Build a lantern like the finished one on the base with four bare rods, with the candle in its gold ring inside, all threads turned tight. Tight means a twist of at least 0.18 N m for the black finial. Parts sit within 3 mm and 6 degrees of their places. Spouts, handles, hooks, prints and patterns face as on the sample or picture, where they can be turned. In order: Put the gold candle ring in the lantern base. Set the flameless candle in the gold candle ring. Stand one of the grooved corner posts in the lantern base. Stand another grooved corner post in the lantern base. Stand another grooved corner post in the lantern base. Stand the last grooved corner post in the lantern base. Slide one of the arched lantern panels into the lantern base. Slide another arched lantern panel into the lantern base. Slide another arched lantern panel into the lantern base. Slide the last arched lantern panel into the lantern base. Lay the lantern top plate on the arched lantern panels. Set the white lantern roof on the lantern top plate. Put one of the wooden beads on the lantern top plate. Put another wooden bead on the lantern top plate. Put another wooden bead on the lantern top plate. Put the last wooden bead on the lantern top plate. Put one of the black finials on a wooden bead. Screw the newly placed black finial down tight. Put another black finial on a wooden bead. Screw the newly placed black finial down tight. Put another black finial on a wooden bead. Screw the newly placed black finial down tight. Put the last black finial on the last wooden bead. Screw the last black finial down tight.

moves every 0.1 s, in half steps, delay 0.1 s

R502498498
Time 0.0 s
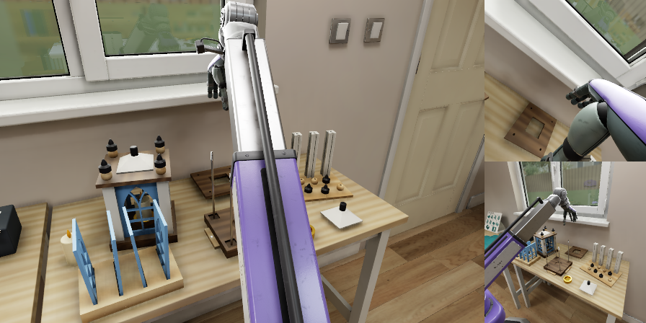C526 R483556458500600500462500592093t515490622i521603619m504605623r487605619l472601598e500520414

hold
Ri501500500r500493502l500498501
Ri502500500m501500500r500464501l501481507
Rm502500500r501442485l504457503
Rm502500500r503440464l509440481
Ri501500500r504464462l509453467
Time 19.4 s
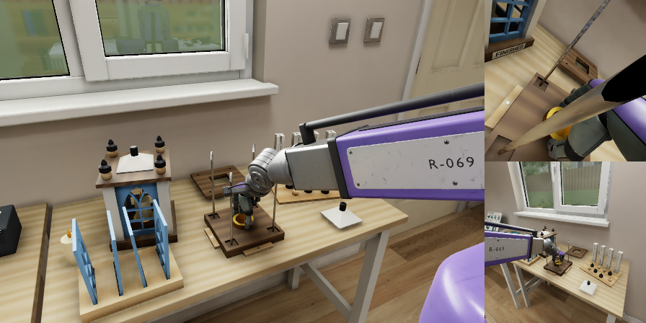C526 R501625421499600499469501595056t515510623i524581623m506581623r492529565l483531556e528563379

R498418502502498500500t500499500r500502509l500500506
R492400504502494500500l500501508
R486388508502494500500t500502500i499500500r500501504l500501506
R474386514502494500500r499501503l500501503
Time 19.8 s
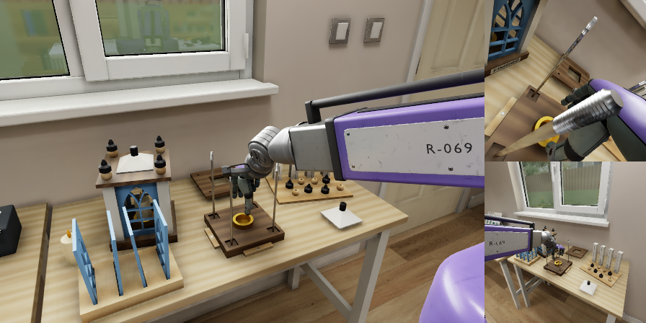C526 R499608422499600500467500594065t515507622i524587623m506587623r492530574l483531565e528548378

R462392518r499501503l500501502
R444400522502496502500l500501502
R430408524l500501502
R416422522504496502500l500501502
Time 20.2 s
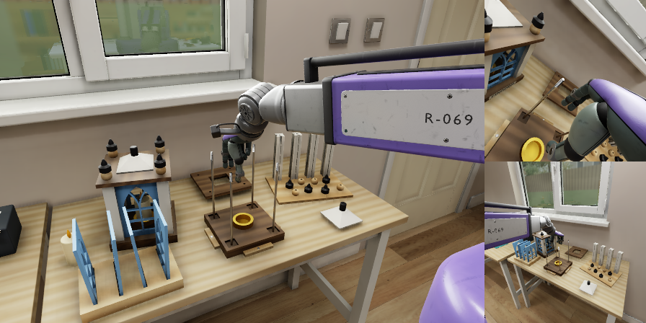C526 R491588425499600501464499593063t515509622i523587623m506587623r491531577l482532568e519532382

R406432518504496502500
R400446512504494502500
R396452508502494502500l500500501
R392460504502492502500
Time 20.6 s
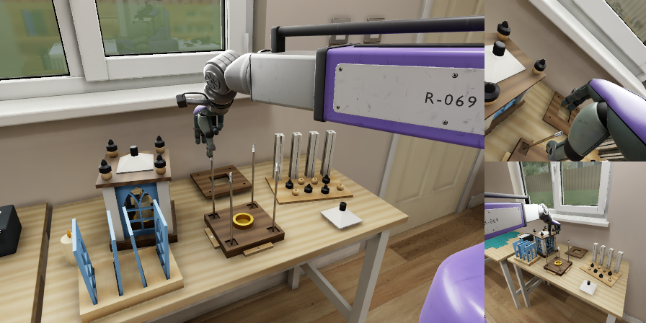C526 R471575429499600503461496592063t515509622i523587623m506587623r491531578l482533569e502523386

R390466498502490502500l500500501
R388472490502488502500
R388476484502486502500
R388482478500486502500
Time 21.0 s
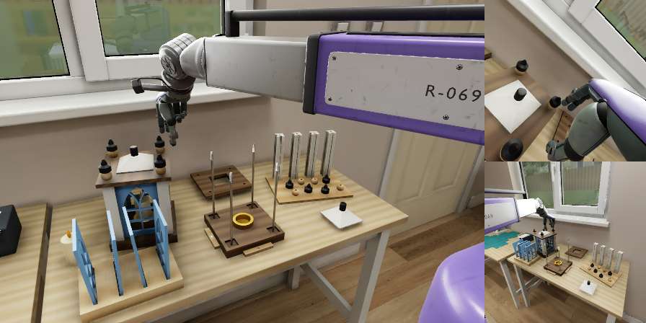C526 R449569428498600504455495589063t515509622i523587623m506587623r491531578l482532570e483519387

R388486472500484502500
R390492464500484502500
R394500456500482500500
R400512446498480500500
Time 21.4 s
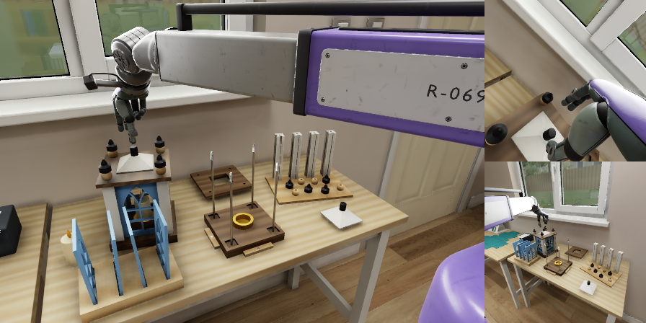C526 R426567422498600504446495584063t515509622i523587623m506587623r491531578l482532570e465518384

R408524438498478500500
R420538430498476500500
R434550424498476500500
R452568424498476500500
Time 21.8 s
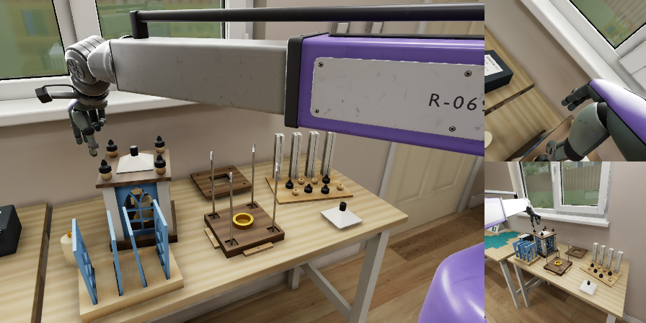C526 R408573410498600503433497575063t515509622i523587623m506587623r491531578l482532570e451524377

R468578428498476500500
R482592434496478498500
R492596444498480498500
R498600458498484500500
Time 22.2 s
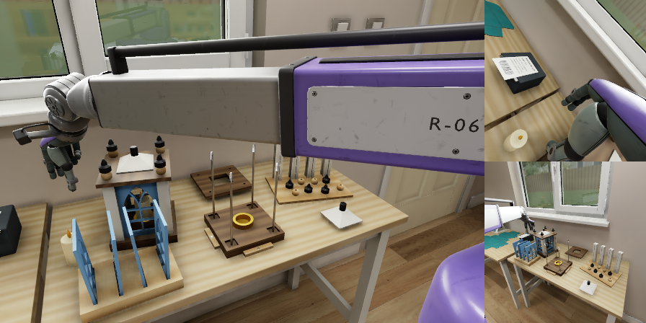C526 R402590396500600501423499563063t515509622i523587623m506587623r491531578l482532570e448539369

R502594470498488500500
R504576484498492500500
R502554492500494500500
R502526498
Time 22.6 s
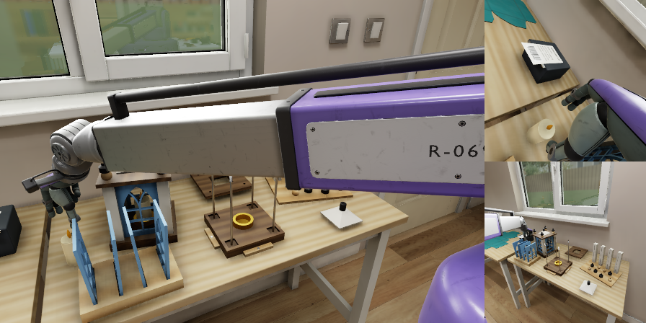C526 R401608390500600500418500557063t515509622i523587623m506587623r491531578l482532570e449553367

hold
hold
hold
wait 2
R502496500
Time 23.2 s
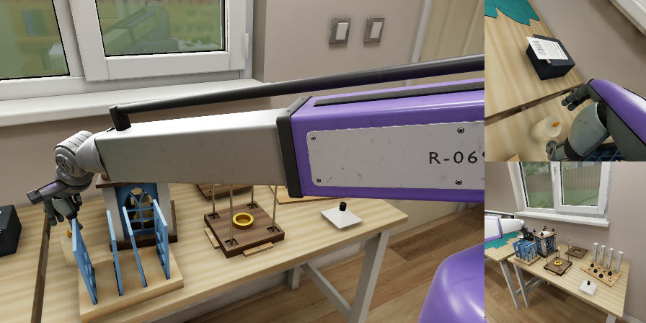C526 R401610390500600500417500556063t515509622i523587623m506587623r491531578l482532570e449554367

hold
R502496500
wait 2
R502528502t500503500i500497500m500496500
R502556502t500505500i500495500m500495500
R502560504m500495500
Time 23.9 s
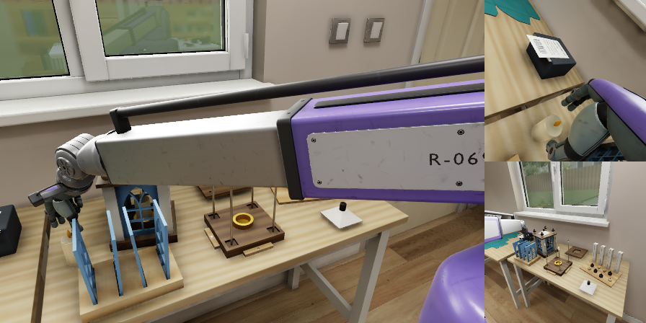C526 R401615391500600500417500556058t515511622i523584623m506584623r491531578l482532570e449558368

R502542502i500495500m500495500
R502520500i500495500m500494500
Rt500502500i500495500m500494500
Rt500503500i500495500m500494500
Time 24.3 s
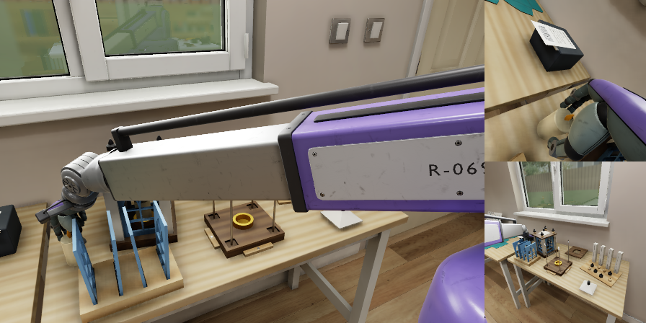C526 R401621391500600500417500556048t515514622i523578623m506577623r491531578l482532570e449564368

Rt500503500i500495500m500494500
Rt499503500i500495500m500494500
Rt499503500i500495500m500494500
Rt500504500i500495500m500494500
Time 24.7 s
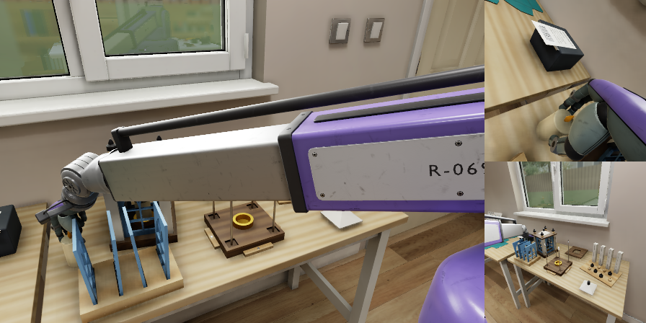C526 R401621391500600500417500556038t515518622i523571623m506570623r491531578l482532570e449564368

Rt500505500i500494500m500494500
Rt500501499i500494500m500499499
Rt500507498i500497499m500496498
Rt501517496i499494499m500492497r500499497l501499498
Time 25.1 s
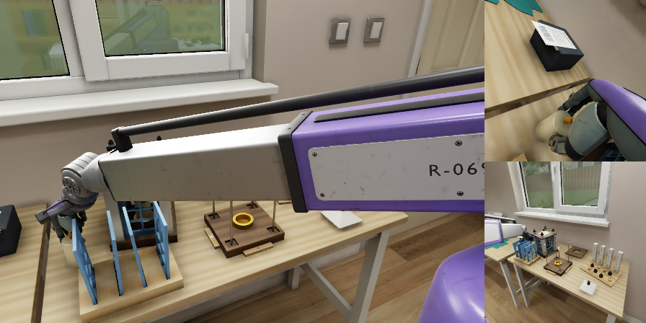C526 R401621391500600500417500556035t515517622i524567623m506567623r491531578l482532570e449564368

Rt503525493i499491497m499488496r500499496l502499496
Ri499490498r500499496
Rt502524494i499489498m499487496r500499496l502500496
Ri498488497m500487495r500499496l501499496
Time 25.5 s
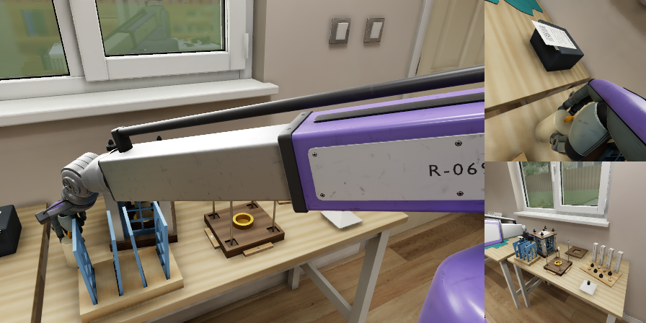C526 R401621391500600500417500556033t515520622i524568623m506567623r491530574l483531565e449564368

Rr500499496l501499496
R502494500t502525493i498488497m500486495r500499496l501499496
R502478500r500499496l501500497
R504458500t502526492r500499496l500500498
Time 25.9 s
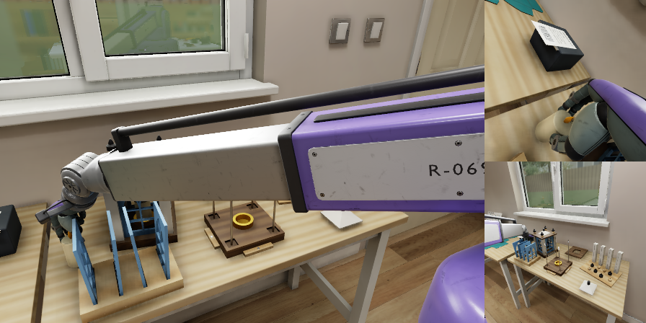C526 R401620391500600500417500556033t515519622i523567623m506566623r491529570l484530560e449563368

R510430498t502527492i499487497r500499496l500500498
R516406496r500500496l500501498
R528388492
R540384490
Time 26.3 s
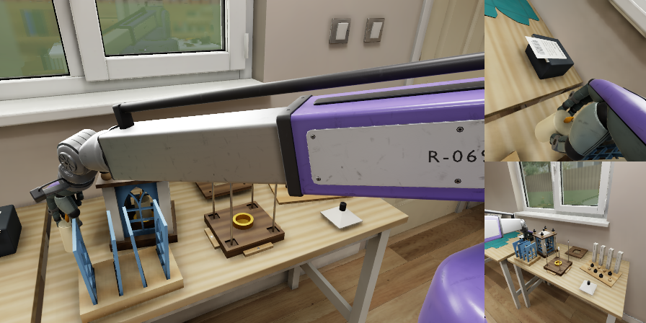C526 R404603390500600500417499556032t515520622i524567623m507567623r492528566l483531557e452548367

R552388488500500502500t503527492r500500497
R560392486
R570398486502502502500
R578402490502506502500
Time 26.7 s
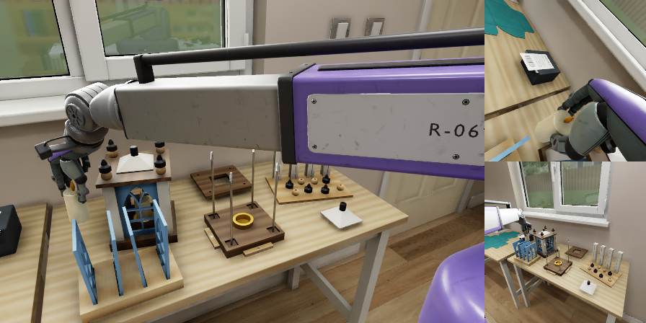C526 R415582388498600501418498557032t515520622i524567623m507567623r492528565l483531556e464530364

R590416496502512502500
R598428504502516502500
R608446516500520500500
R612464530500522500500
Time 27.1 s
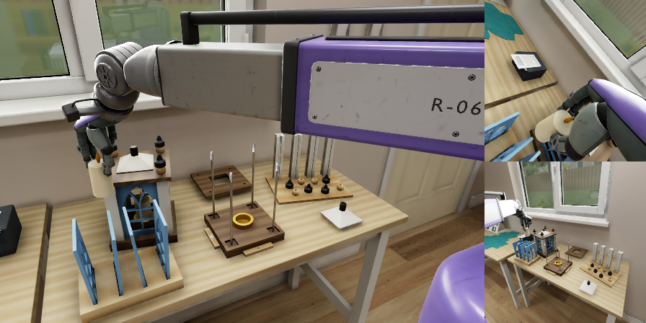C526 R434568389497600502424496565032t515520622i525567623m507567623r492528565l483531556e481518360

R614486542500522500500
R612500550502524500500
R610514554502526498500
R608522558500528498500
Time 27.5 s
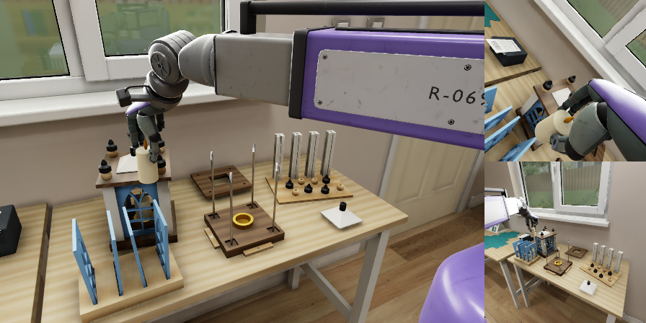C526 R456567398497600503435496576032t515520622i525567623m507567623r492528565l483531556e499518363

R606528558500526498500
R604532558500526498500
R602540556500526498500
R600546554500526498500t504527492i497487497m499486494
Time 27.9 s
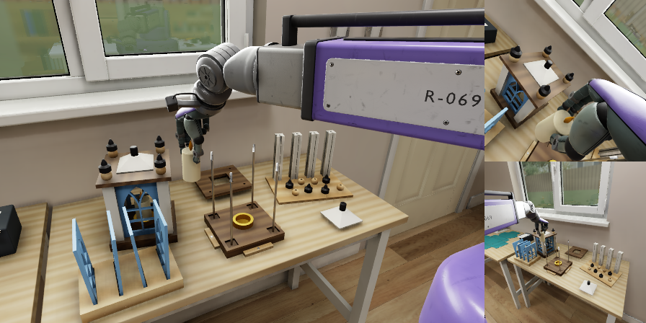C526 R476574409498600503450496586032t515520622i525567623m507567623r492528565l483531556e513523369

R598558550500526498500
R592566546500526498500
R580580540500524498500
R566592534500522498500
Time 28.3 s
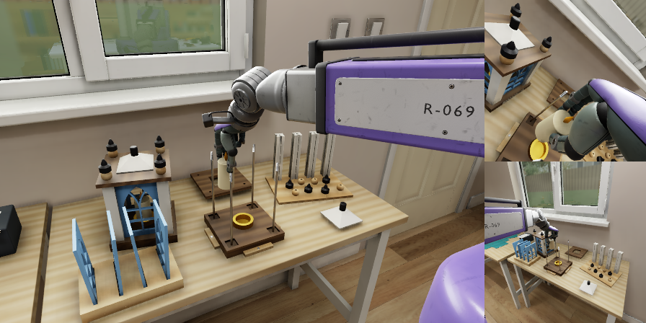C526 R494587418499600503465497594033t516519622i523567623m506566623r492528565l483531556e524533374

R550600524502518498500
R532598514502516500500
R518580506
R508556502500506500500
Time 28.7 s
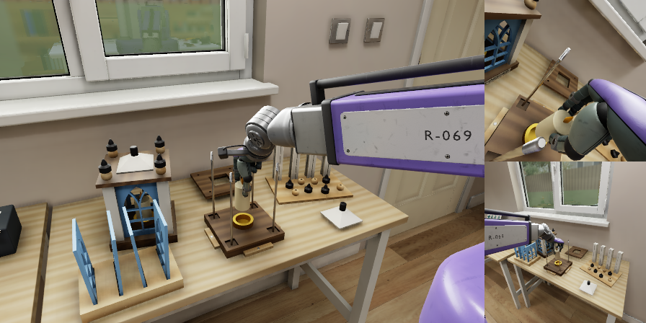C526 R501606422499600503475497597033t516519622i523567623m506566623r492528565l483531556e527549376

R502528500
R500510500
hold
Rt501527492m499487495
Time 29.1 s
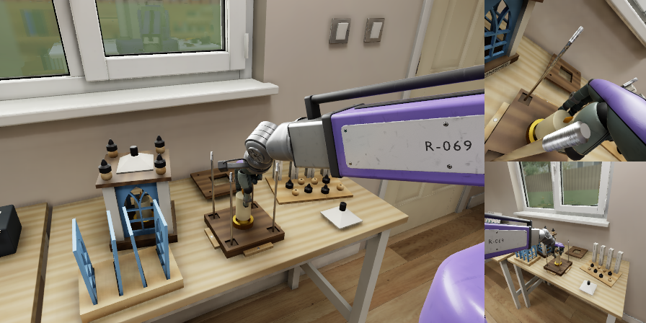C526 R501610422500600503476497597033t516519622i523567623m506566623r492528565l483531556e527552376

hold
R502500498
R502504498
R502508498
R502508498
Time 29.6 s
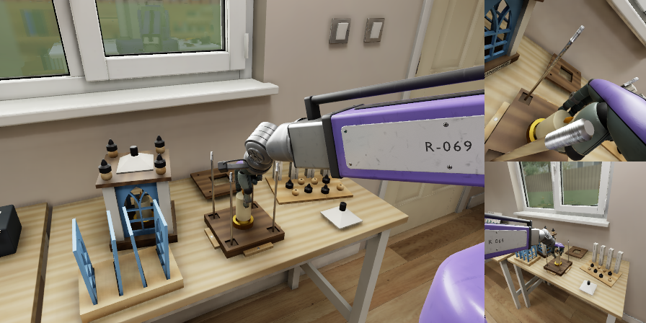C526 R501611421500600503476497597032t515519622i523567623m505566623r492528565l483531556e527553376

R502508500
R502508500
R502506500
hold
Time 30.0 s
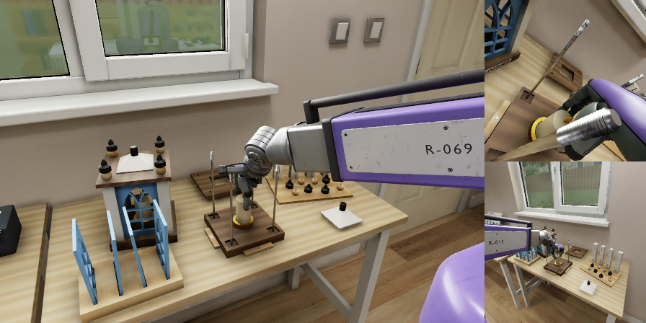C526 R501613421500600503476497597032t515519622i523567623m505566623r492528565l483531556e527555376

hold
hold
R502504500t500527492i499487497
R502510500
R502512500
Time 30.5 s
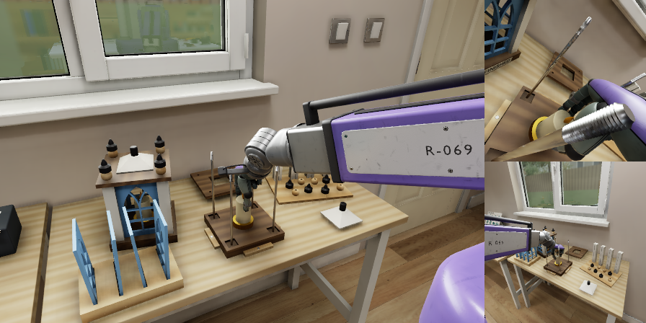C526 R501614421500600503476497597032t514519622i523567623m505566623r492528565l483531556e527556376

R502510500
R502506500
hold
hold
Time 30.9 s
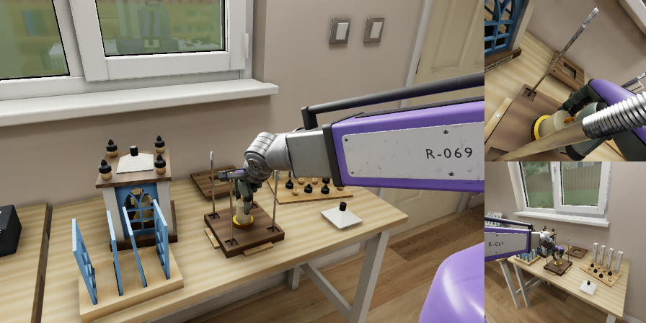C526 R501616421500600503476497597032t514519622i524567623m505566623r492528565l483531556e527557376

Rt503526492
hold
R502500500
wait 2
Rt503520495i499490498m500490497
R502498500t501507499i500497499m500497499r500500499
Rt500499500i499500500m500500499r500500501l500500501
Ri500501500m500501500r499500500l500500499
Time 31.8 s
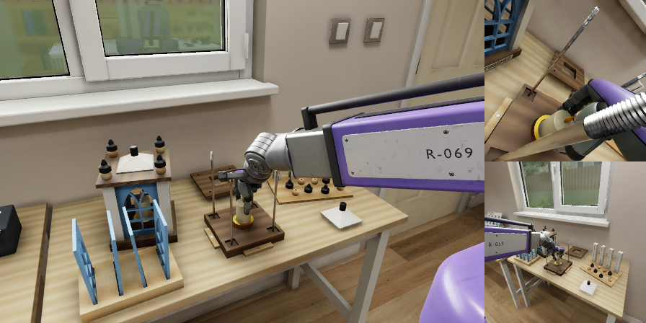C526 R501616422500600503476497597034t514519622i524568623m506567624r492528565l483531556e527557376

Rr500500499l500500499
R502496500t500499500i500501500m500501500r500500499l501500500
R502482500t500497500i500503500m500503500l500500501
R502466500t500494500i500508500m500508500r500500503l500499504
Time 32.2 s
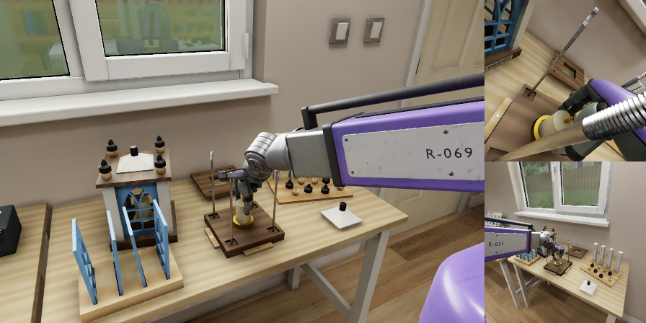C526 R501615422500600503476497597039t514516622i524570623m506570623r492528565l483531556e527556376

R502440498t501496500i500508500m500510500l500500505
R504418500t501500500i500506500m500507499r500502508l500501507
R508398502t501503500m501503499r500502507l500500508
R514388506500502500500r500501505l499501508
